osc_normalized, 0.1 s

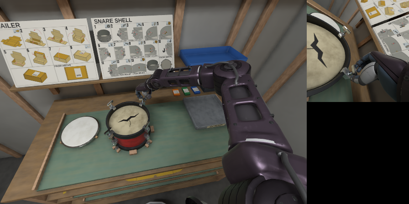R 612 -166 218, 9 -7 -99, 81 58 3, 18, tips 13 24 105, 20 56 106, 5 53 105, -8 34 55, -18 33 50. Base. Head -22 46. Camera 127 -34 703, 64 -26 -72, -37 -93 0

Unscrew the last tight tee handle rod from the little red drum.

[0.000, 0.000, 0.000, -0.024, -0.016, 0.110, 0.62, 0.000, 0.000, 0.000, 0.000, 0.000, 0.000, 0.000, 0.000, 0.000, 0.000, 0.000, 0.000, 0.000, 0.000, 0.000, 0.000, 0.000, 0.000, 0.000, 0.000]
